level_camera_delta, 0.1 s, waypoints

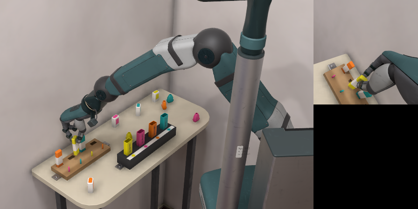R -224 977 1247, 1 100 4, -94 0 35, 1, tips 16 34 124, 16 57 126, 7 43 68. Base. Camera 1083, 2 56 83, 100 -3 0

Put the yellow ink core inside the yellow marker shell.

R566470509496514502499t500505499i501496499m500500500 B500500500
